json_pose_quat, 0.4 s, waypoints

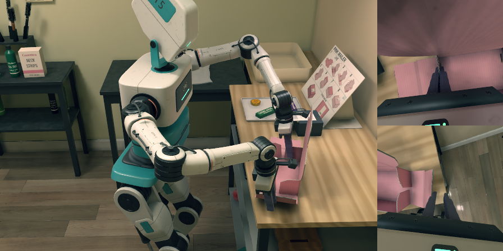R 522 -251 78, 16 16 -97, -9 -98 -18, 23. L 563 119 36, 22 -2 -98, -1 -100 2, 2. Base. Camera 563 -1318 1031, -25 82 -52, 96 28 -3
{"right": {"position": [0.522, -0.251, 0.078], "rotation": [0.087, -0.992, 0.053, -0.075], "gripper": 0.023}, "left": {"position": [0.563, 0.119, 0.036], "rotation": [0.009, 0.994, -0.002, 0.110], "gripper": 0.002}, "base": [0.000, 0.000, 0.000]}

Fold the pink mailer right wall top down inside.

{"right": {"position": [0.526, -0.182, 0.106], "rotation": [0.200, -0.976, 0.027, -0.077], "gripper": 0.052}, "left": {"position": [0.560, 0.119, 0.026], "rotation": [0.003, 0.995, -0.005, 0.096], "gripper": 0.000}}
